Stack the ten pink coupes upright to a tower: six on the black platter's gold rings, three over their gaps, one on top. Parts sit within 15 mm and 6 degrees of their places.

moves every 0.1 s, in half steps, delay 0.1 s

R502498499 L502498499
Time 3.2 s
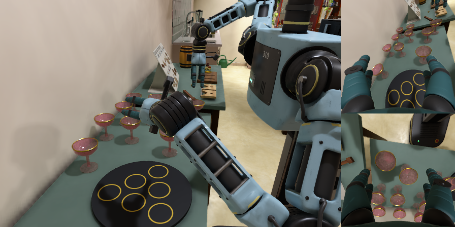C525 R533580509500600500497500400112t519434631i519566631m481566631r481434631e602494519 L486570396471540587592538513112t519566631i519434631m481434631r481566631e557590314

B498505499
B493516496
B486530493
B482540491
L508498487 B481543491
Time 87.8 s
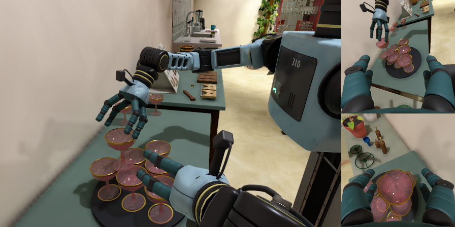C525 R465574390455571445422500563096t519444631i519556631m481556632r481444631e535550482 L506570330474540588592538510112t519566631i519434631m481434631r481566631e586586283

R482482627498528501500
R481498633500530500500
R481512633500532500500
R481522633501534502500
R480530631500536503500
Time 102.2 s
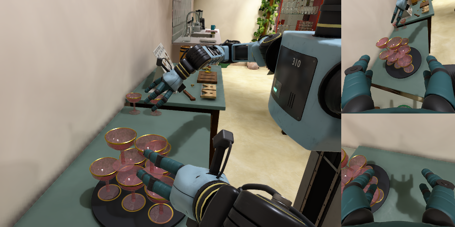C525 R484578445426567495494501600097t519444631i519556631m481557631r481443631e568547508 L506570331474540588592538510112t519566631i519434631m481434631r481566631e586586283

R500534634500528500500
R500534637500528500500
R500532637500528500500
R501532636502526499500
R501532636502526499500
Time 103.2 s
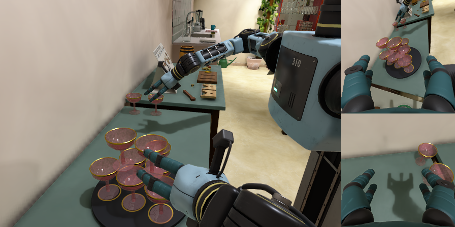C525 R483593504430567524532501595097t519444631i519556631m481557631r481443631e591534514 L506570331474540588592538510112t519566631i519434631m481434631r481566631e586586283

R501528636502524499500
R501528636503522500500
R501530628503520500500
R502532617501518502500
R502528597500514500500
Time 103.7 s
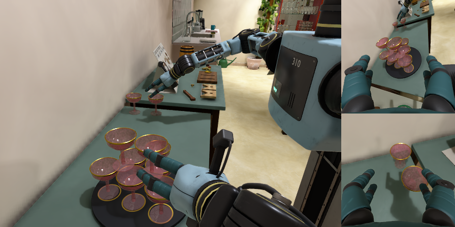C525 R483598529434567533545500589097t519444631i519556631m481557631r481443631e591534514 L506570331474540588592538510112t519566631i519434631m481434631r481566631e586586283

R502524572500512500500
R503516546
hold
hold
hold
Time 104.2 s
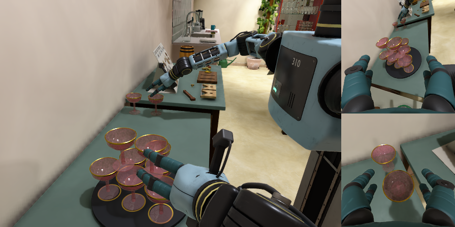C525 R483603541436567537550500586097t519444631i519556631m481557631r481443631e589537514 L506570331474540588592538510112t519566631i519434631m481434631r481566631e586586283

hold
hold
hold
R500498497
R499498496
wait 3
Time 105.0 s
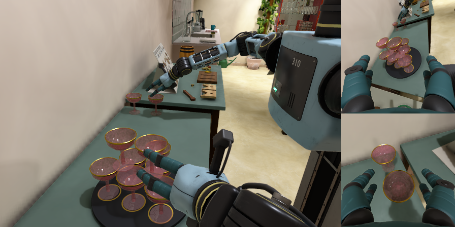C525 R483603541436567537550500586097t519444631i519556631m481557631r481443631e589537514 L506570331474540588592538510112t519566631i519434631m481434631r481566631e586586283

hold
R497516502
R491534505
R488544507
R488544507
R494530505501500502500
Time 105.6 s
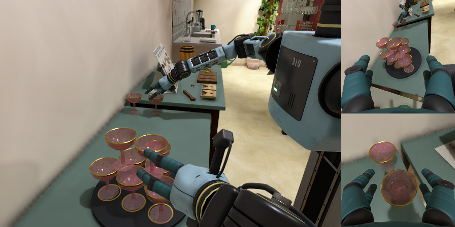C525 R481609542436567537550500586097t519444631i519556631m481557631r481443631e586541513 L506570331474540588592538510112t519566631i519434631m481434631r481566631e586586283

hold
hold
R502500499
hold
hold
Rt500510500i500490500m500490500r500510500
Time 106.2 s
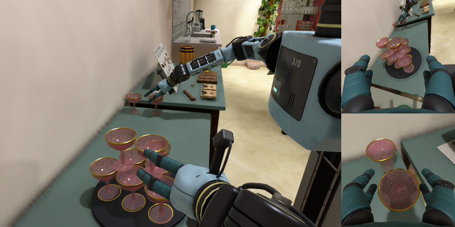C525 R480611542435567537550500586097t519444631i519556631m481557631r481443631e585542513 L506570331474540588592538510112t519566631i519434631m481434631r481566631e586586283

Rt500504501i500494501m500494501r500507501
Rt500504500i500496500m500496500r500504500
Rt500504500i500496500m500496500r500505500
Rt500503500
Rt500504500i500496500
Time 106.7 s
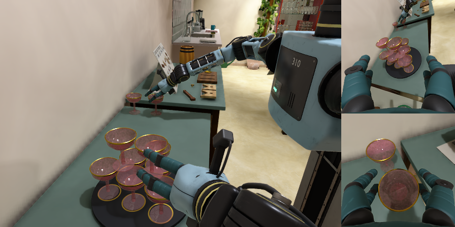C525 R480611542435567537550500586082t519451631i519549631m481550631r481451631e585542513 L506570331474540588592538510112t519566631i519434631m481434631r481566631e586586283

Ri500496500m500496500r500504500
Rt500507500i500489500m500488500r500512500
Rt500512500i500481500m500480500r500520500
Rt500511500i500482500m500480500r500521500
R502490499t500495500i500507500m500499500r500501500
R502480499
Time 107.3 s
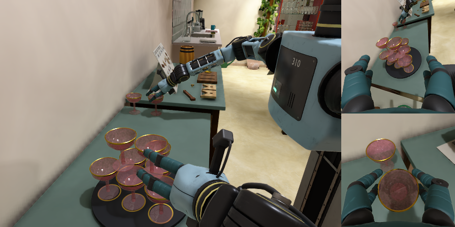C525 R480611542436567537550500586051t519464632i519531632m481547631r481454631e585542513 L506570331474540588592538510112t519566631i519434631m481434631r481566631e586586283

R501464489500496500500
R502452470500490500500t500497499i500507499
R503448458500486500500
R503454455500484500500m500497500r500503500
R502468463500488500500
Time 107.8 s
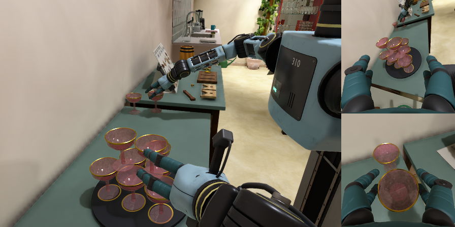C525 R480604538434567534546500589076t519454631i519546631m481548631r481452631e588538514 L506570331474540588592538510112t519566631i519434631m481434631r481566631e586586283

hold
Rm500496500r500504500
R502496496
hold
Rm500496500r500505500
hold
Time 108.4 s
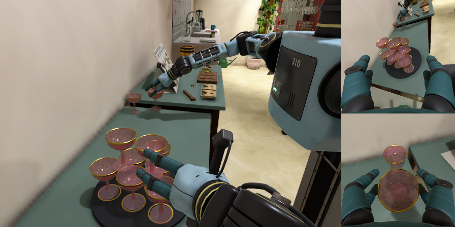C525 R480601534432567531542500591076t519454631i519546631m481547631r481452631e589537514 L506570331474540588592538510112t519566631i519434631m481434631r481566631e586586283

R502498496500498500500
R504494479500494500500m500495500r500505500
R504488456500488500500
R504478421500478500500m500495501r500506500
R505472392500470500500m500494501
R508466373500462500500r500506501
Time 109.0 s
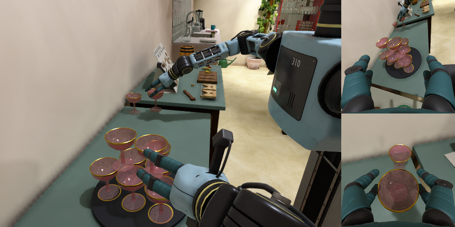C525 R480599526430567526535500594076t519454631i519546631m481548631r481453631e591535514 L506570331474540588592538510112t519566631i519434631m481434631r481566631e586586283

R508464363500456500500
R508464360500452500500r500506501
R507464358500450500500r500507501
R508464360500450500500
R506464361500448500500m500493500
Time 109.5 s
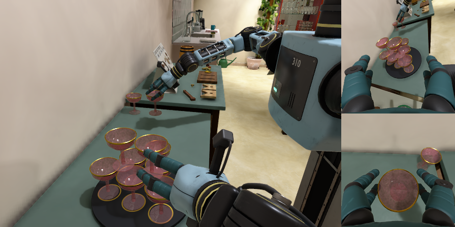C525 R481592498426567504505499600076t519454631i519546631m481547631r481453631e593532514 L506570331474540588592538510112t519566631i519434631m481434631r481566631e586586283

R507464365498448501500r500507500
R509466367498448501500
R508466370497448500500m500493501r500508500
R507466368499446498500
R507466368500446500500
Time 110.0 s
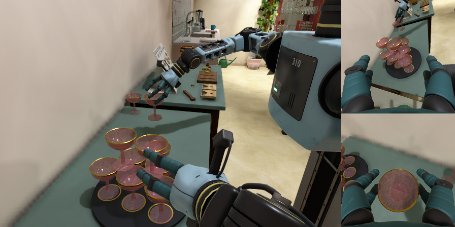C525 R482586474428567481473499596076t519454631i519546631m481547631r481453631e591533514 L506570331474540588592538510112t519566631i519434631m481434631r481566631e586586283

R507464368498446501500r500508500e449532496
R509466367498448501500m500492500e441532492
R509466367498448501500r500509500e429530487
R510468363500448500500
R509470361500448500500m500492500
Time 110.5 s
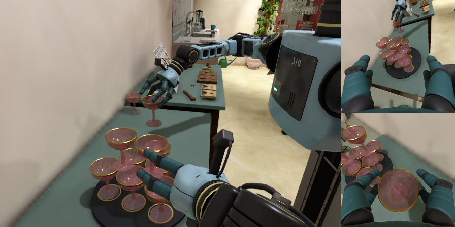C525 R484579446440567456441500580076t519454631i519546631m481547631r481453631e581540513 L506570331474540588592538510112t519566631i519434631m481434631r481566631e586586283

R510472359500450500500
R508476357500452500500m500491500
R510486359498456501500
R509496367498460501500
R508506390500468500500
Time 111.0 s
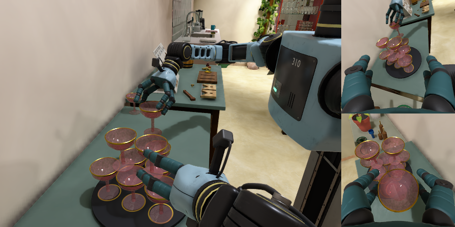C525 R486574414461567437415500553076t519454631i519546631m481547631r481453631e557550503 L506570331474540588592538510112t519566631i519434631m481434631r481566631e586586283

R507512414500476500500r500510500
R502518443
R497522464r500510501
R497526480
R497528490498498501500m500491501
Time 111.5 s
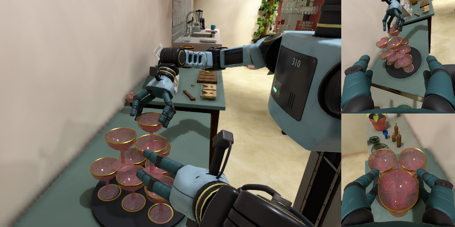C525 R486578399470567433409500541076t519454631i519546631m481547631r481453631e549554496 L506570331474540588592538510112t519566631i519434631m481434631r481566631e586586283

R499524496
R500518500m500490501r500511500
R502510499500500500500
hold
hold
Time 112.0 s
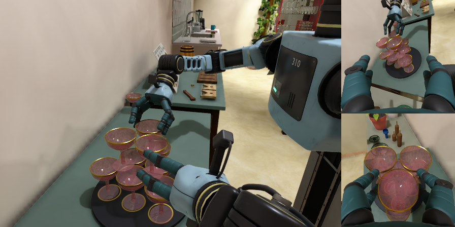C525 R485582398470567432409500540076t519454631i519546631m481547631r481453631e549556495 L506570331474540588592538510112t519566631i519434631m481434631r481566631e586586283

R501500502
hold
Rm500489500
Rt500489500i500510500m500500501r500499501
Rm500502502r500498502
Rt500491500i500509500m500504502r500496502
Rm500505501r500496501
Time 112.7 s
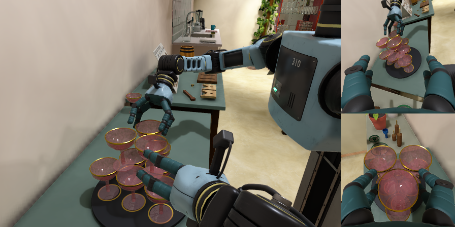C525 R485582398470567432409500541093t519445631i519553631m481549632r481451632e549556495 L506570331474540588592538510112t519566631i519434631m481434631r481566631e586586283

Rm500506499r500494499
Rm500505498r500494498
hold
hold
hold
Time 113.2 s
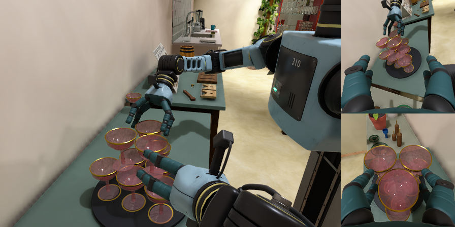C525 R485582398470567432409500541096t519443631i519556631m481555631r481445631e549556495 L506570331474540588592538510112t519566631i519434631m481434631r481566631e586586283

Rm500501500
R502500503
hold
hold
R504498502
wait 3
R503482500e496488501
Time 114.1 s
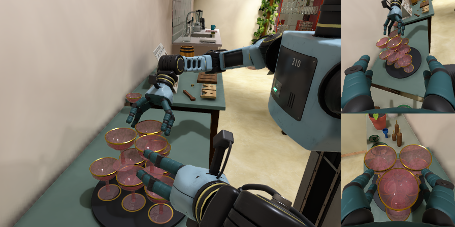C525 R485582399470567432409500541096t519443631i519556631m481557631r481444631e549556495 L506570331474540588592538510112t519566631i519434631m481434631r481566631e586586283

R501464504500502500500e495480504
R495444526500508500500
R490432553498518501500
R483438589498528501500
R478450616498534501500
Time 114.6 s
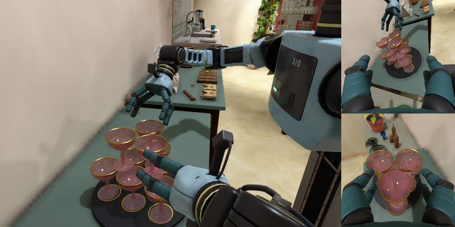C525 R484572406464567435412500548096t519443631i519556631m481557631r481444631e552550499 L506570330474540588592538510112t519566631i519434631m481434631r481566631e586586283

R474472634500538500500
R472492640500542500500
R472508640500544503500
R472518640500546503500
R472526640501548502500
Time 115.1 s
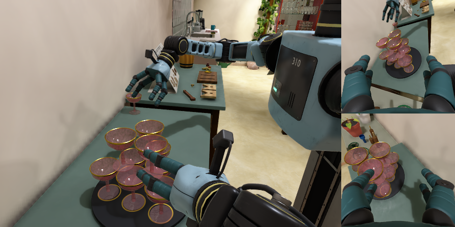C525 R477570434446566447430500571097t519443631i519556631m481557631r481444631e567545509 L506570331474540588592538510112t519566631i519434631m481434631r481566631e586586283

R472530640501550502500
R472534638501552502500
R471536636500552503500
R473538635500552503500
R474540634501552502500
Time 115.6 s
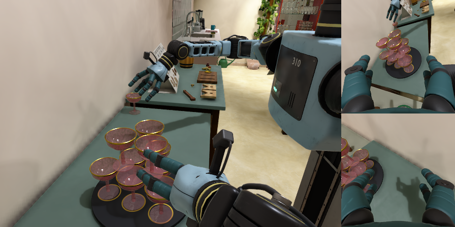C525 R471576460432565467456500590097t519443631i519556631m481557631r481444631e577542512 L506570331474540588592538510112t519566631i519434631m481434631r481566631e586586283

R474540634501552502500
R474542634501552502500
R471542633500552503500
R473542635501552502500
R473542635501552502500e485510497
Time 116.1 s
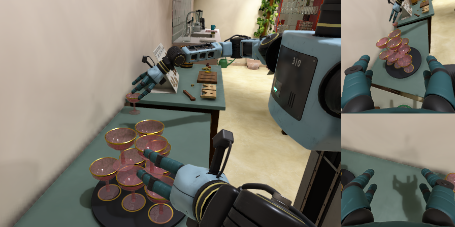C525 R465585488424564493491500600097t519443631i519556631m481557631r481444631e580542512 L506570331474540588592538510112t519566631i519434631m481434631r481566631e586586283

R473542635501550502500
R471542636501550502500
R470542634501548502500
R470542634501546502500
R471542633501544502500
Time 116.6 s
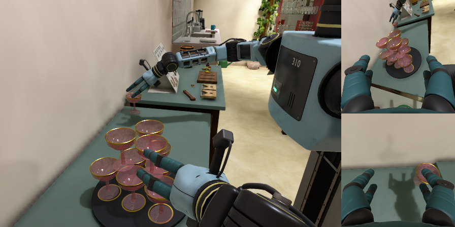C525 R458595519426564521528500596097t519443631i519556631m481557631r481444631e574546511 L506570331474540588592538510112t519566631i519434631m481434631r481566631e586586283

R473542625501540502500
R476540612501534502500
R479534587501526502500
R485524562501518502500
R491514535501512502500
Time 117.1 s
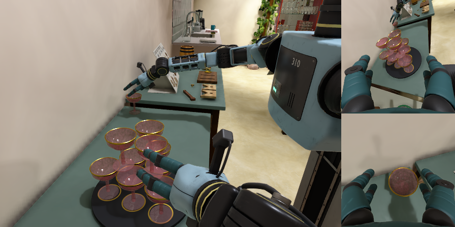C525 R453602540432563536547500588097t519443631i519556631m481557631r481444631e566552507 L506570331474540588592538510112t519566631i519434631m481434631r481566631e586586283

hold
hold
hold
hold
hold
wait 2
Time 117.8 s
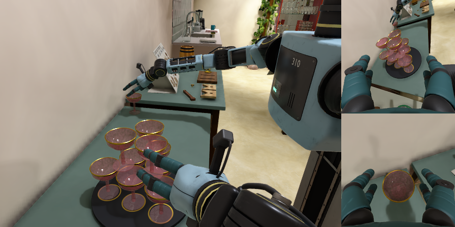C525 R452603543433563539550500586097t519443631i519556631m481557631r481444631e563553505 L506570331474540588592538510112t519566631i519434631m481434631r481566631e586586283

R502496496
hold
hold
R502498499
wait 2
R495514504
R488530507
R485542509
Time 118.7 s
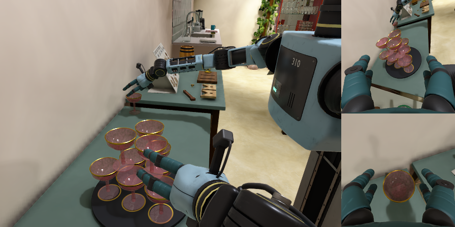C525 R452604544433563539550500586097t519443631i519556631m481557631r481444631e561554504 L506570331474540588592538510112t519566631i519434631m481434631r481566631e586586283

R486542508
R491530505
hold
hold
hold
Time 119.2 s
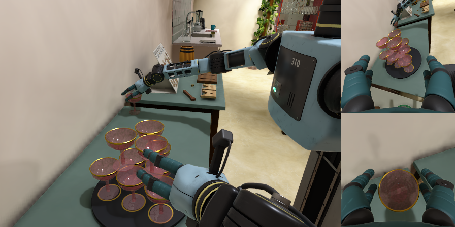C525 R449611545433563539550500586097t519443631i519556631m481557631r481444631e557557500 L506570331474540588592538510112t519566631i519434631m481434631r481566631e586586283

hold
Rt500506500i500495500m500494500r500505500
Rt500510500i500490500m500490500
Rt500505500i500496500m500495500r500505500
Rt500505500i500496500m500495500r500505500
Rt500503500i500497500m500496500r500505500
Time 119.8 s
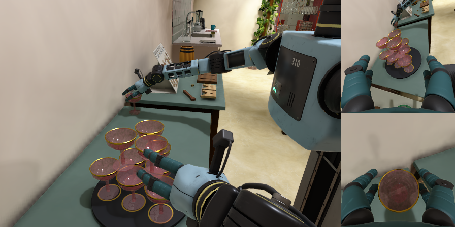C525 R449611545433563539550500586083t519451631i519550631m481550631r481448631e557557500 L506570331474540588592538510112t519566631i519434631m481434631r481566631e586586283

Rt500501500i500499500m500498500r500502500
Rt500505501i500493501m500492501r500507501
Rt500509500i500486500m500485500r500515501
R502496499t500514500i500479499m500477499r500523500
R502486499t500510499i500484499m500480499r500520500
R504474495500498500500t500493500i500509500m500499500r500502500
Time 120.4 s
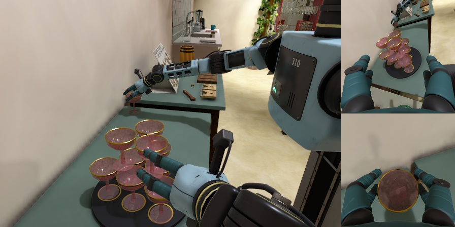C525 R449611545433563539550500586055t519463631i519534631m481547631r481452631e557557500 L506570331474540588592538510112t519566631i519434631m481434631r481566631e586586283

R507458480500494500500i500515500e520478520
R511448461500490500500r500503500e529472528
R513450455500490500500m500497500r500504500
R511462456500490500500r500505500
R508476468m500496500
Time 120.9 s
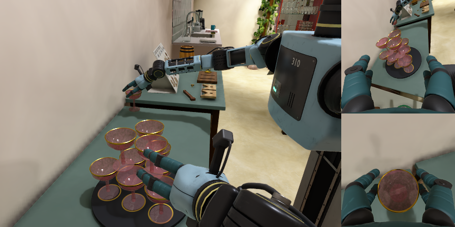C525 R450604541431563537547500588075t519454631i519545631m481549631r481451631e561553504 L506570331474540588592538510112t519566631i519434631m481434631r481566631e586586283

Rm500495500r500505500
Rr500505500
Rm500494501
Rr500506500
Rm500493501
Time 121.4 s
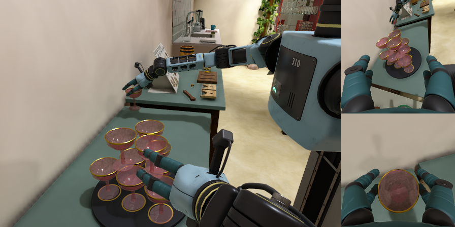C525 R451601537430563535544500590076t519454631i519546631m481549631r481452631e564552506 L506570331474540588592538510112t519566631i519434631m481434631r481566631e586586283

R504492489500498500500
R506486472500496500500r500507501
R512474443500490500500m500492501
R517460414500484500500m500492500
R521450390500478500500m500491500
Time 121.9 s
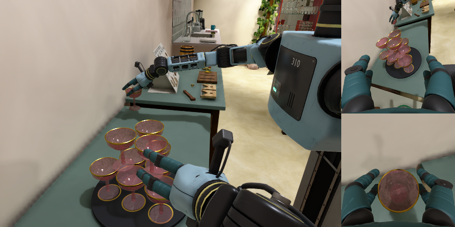C525 R452598529429563532540500591076t519454631i519546631m481548631r481452631e567550507 L506570331474540588592538510112t519566631i519434631m481434631r481566631e586586283

R523446376500474500500m500491500r500508500
R525444369500470500500m500491500
R525444369500468500500m500491500r500509500
R525442369499466498500
R527442368499466498500m500490501r500510501
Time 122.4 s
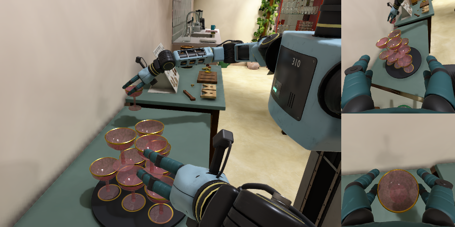C525 R457587504424563517522500598076t519454631i519546631m481548631r481452631e573546510 L506570331474540588592538510112t519566631i519434631m481434631r481566631e586586283

R527440368500464500500e506480505
R527440368498464501500
R527438371498462501500m500489500r500511500
R527440371499462498500
R527438371499462498500
